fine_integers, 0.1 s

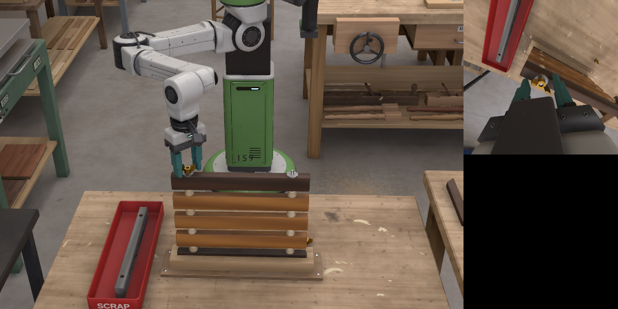R 831 -126 1071, -1 0 -100, -62 78 0, 47. Base. Camera 2206 86 1967, -85 -6 -53, -6 100 -2
83126,-12616,107058,10313,-29613,23,4684,0,0,0

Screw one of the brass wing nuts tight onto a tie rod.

83118,-12618,107081,10331,-29606,24,683,14,-18,-1
